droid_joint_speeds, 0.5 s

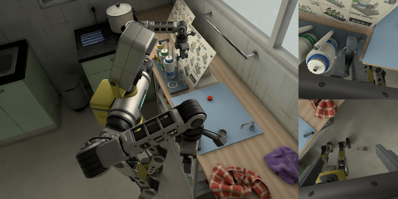R joints -16 138 43 92 -42 102 -147, 368 -270 479, 0 0 -100, 0 -100 0, 110. L joints 67 123 -70 112 -78 86 24, 199 547 237, 1 0 -100, 54 -84 1, 13. Torso joints 446. Base. Camera 412 -639 1158, -26 63 -74, 96 26 -12

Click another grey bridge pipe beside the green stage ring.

[0.00, 0.00, 0.00, 0.00, 0.00, 0.00, 0.00, 0.00, 0.10, 0.26, -0.18, -0.52, 0.03, 0.07, -0.79, 1.00, -0.001, 0.000, 0.000, 0.000]
